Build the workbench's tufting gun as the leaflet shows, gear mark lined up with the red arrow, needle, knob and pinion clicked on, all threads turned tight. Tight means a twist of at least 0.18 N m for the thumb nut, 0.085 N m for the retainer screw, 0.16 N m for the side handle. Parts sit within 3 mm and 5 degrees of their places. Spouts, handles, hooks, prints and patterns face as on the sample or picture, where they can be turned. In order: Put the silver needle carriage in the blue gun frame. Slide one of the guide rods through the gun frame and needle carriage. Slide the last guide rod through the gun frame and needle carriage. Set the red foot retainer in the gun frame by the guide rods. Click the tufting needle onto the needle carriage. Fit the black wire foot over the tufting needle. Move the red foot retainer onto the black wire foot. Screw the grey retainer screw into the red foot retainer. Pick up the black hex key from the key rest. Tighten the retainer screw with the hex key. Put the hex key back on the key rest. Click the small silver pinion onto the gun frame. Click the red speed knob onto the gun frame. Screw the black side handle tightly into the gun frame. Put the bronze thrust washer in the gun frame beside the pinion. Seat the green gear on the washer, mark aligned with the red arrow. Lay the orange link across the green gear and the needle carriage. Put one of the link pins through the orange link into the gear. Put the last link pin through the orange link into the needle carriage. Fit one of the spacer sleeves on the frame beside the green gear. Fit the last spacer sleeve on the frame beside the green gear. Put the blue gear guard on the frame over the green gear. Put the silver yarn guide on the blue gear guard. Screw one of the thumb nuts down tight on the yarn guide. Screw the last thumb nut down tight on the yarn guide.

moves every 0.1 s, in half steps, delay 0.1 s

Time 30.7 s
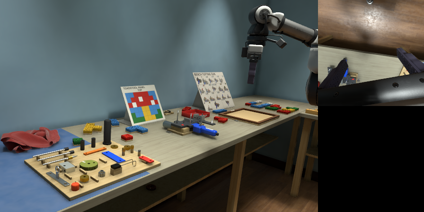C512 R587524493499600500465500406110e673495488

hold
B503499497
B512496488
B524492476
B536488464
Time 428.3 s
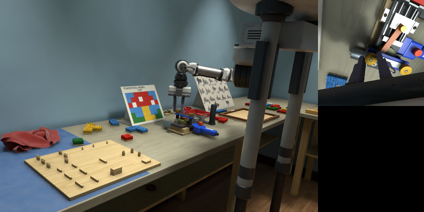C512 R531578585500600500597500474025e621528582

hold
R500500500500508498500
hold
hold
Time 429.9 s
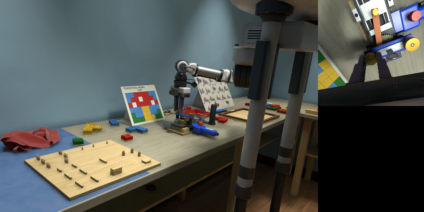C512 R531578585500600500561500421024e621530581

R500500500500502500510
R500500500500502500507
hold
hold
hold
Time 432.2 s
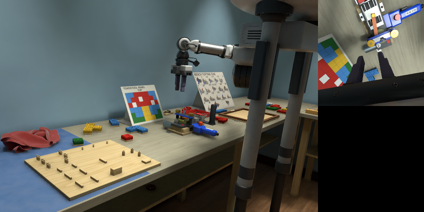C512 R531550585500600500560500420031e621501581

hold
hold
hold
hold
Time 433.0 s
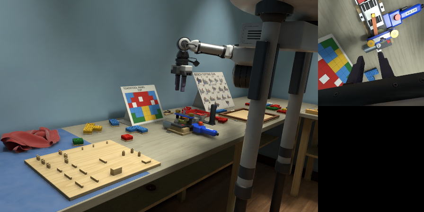C512 R531550585500600500560500420031e621501581

done
